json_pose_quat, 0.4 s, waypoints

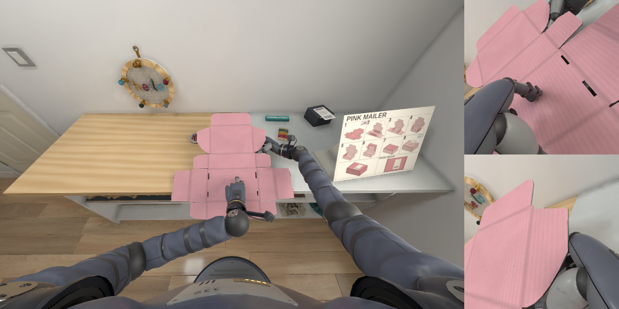R 656 -101 56, -10 94 -33, 99 11 1, 54, tips 13 14 124, 21 83 125, 4 83 125, -13 83 122, -28 85 109. L 419 -29 9, 30 0 -96, -95 1 -30, 96, tips 15 12 123, 24 -106 124, 6 -107 125, -10 -40 66, -21 -39 60. Base. Head 0 50. Camera 126 0 632, 64 0 -77, 0 -100 0
{"right": {"position": [0.656, -0.101, 0.056], "rotation": [0.431, -0.542, -0.608, -0.388], "gripper": 0.054, "thumb": [0.013, 0.014, 0.124], "index": [0.021, 0.083, 0.125], "middle": [0.004, 0.083, 0.125], "ring": [-0.013, 0.083, 0.122], "little": [-0.028, 0.085, 0.109]}, "left": {"position": [0.419, -0.029, 0.009], "rotation": [0.107, -0.695, 0.703, -0.105], "gripper": 0.096, "thumb": [0.015, 0.012, 0.123], "index": [0.024, -0.106, 0.124], "middle": [0.006, -0.107, 0.125], "ring": [-0.010, -0.040, 0.066], "little": [-0.021, -0.039, 0.060]}, "base": [0.000, 0.000, 0.000], "head": [0.001, 0.873]}

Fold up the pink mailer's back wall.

{"right": {"position": [0.646, -0.092, 0.064], "rotation": [0.451, -0.521, -0.612, -0.388], "gripper": 0.060, "thumb": [0.017, 0.008, 0.124], "little": [-0.028, 0.086, 0.109]}, "left": {"position": [0.420, -0.029, 0.008], "rotation": [0.028, -0.701, 0.712, -0.028], "middle": [0.008, -0.107, 0.125], "ring": [-0.010, -0.040, 0.067]}, "head": [0.003, 0.872]}
